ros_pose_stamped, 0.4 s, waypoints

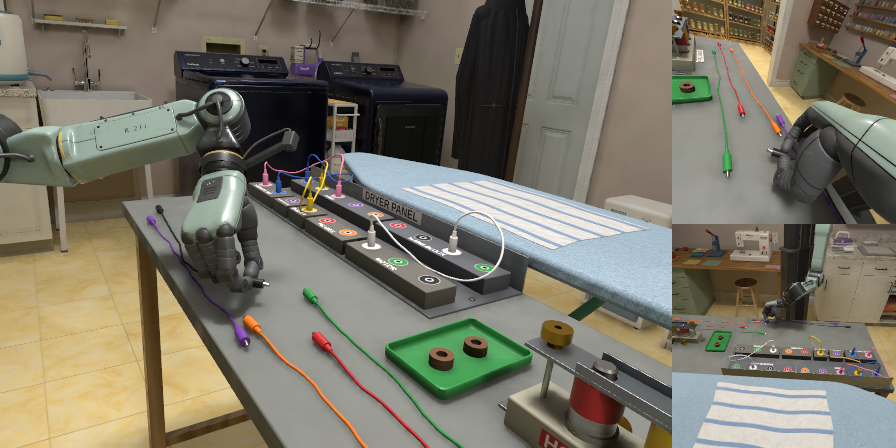R 127 -460 23, 0 -32 -95, -100 0 0, 0, tips 21 41 128, 25 65 131, 8 53 76, -13 51 68. Base. Camera -463 -716 329, 93 22 -31, 25 -97 6
pose: {position: {x: 0.1273, y: -0.4599, z: 0.0228}, orientation: {x: 0.699, y: -0.696, z: 0.115, w: 0.117}}
gripper: {position: 0.0000}
thumb: {thumb_x: 0.0208, thumb_y: 0.0411, thumb_z: 0.1282}
index: {index_x: 0.0250, index_y: 0.0654, index_z: 0.1306}
middle: {middle_x: 0.0083, middle_y: 0.0535, middle_z: 0.0760}
ring: {ring_x: -0.0134, ring_y: 0.0506, ring_z: 0.0679}
base: {forward: 0.0000, left: 0.0000, turn_left: 0.000}

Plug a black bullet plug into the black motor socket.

pose: {position: {x: 0.1436, y: -0.5003, z: 0.0391}, orientation: {x: 0.866, y: -0.498, z: 0.041, w: 0.029}}
thumb: {thumb_x: 0.0229, thumb_y: 0.0509, thumb_z: 0.1238}
index: {index_x: 0.0267, index_y: 0.0555, index_z: 0.1252}
middle: {middle_x: 0.0083, middle_y: 0.0537, middle_z: 0.0752}
ring: {ring_x: -0.0135, ring_y: 0.0519, ring_z: 0.0669}
